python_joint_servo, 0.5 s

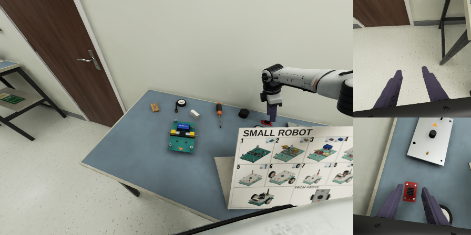R joints 94 49 -122 45 -91 82 115, 495 -623 906, -21 -38 -90, -88 47 1, 46. L joints 95 99 -99 84 -76 62 -40, 425 623 968, 46 -9 -88, -34 -94 -8, 48. Torso joints 399. Base. Camera 149 -16 1369, 68 -14 -72, -20 -98 0
right.servo_j([1.632, 0.849, -2.132, 0.779, -1.589, 1.428, 2.005])
right.gripper.move(0.046)
left.servo_j([1.657, 1.723, -1.724, 1.458, -1.334, 1.073, -0.702])
left.gripper.move(0.048)
torso.move(0.399)
base.move(0.000, 0.000, 0.000)

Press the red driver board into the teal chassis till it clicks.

right.servo_j([1.615, 0.840, -2.128, 0.757, -1.588, 1.409, 1.997])
left.servo_j([1.657, 1.723, -1.725, 1.457, -1.333, 1.073, -0.702])
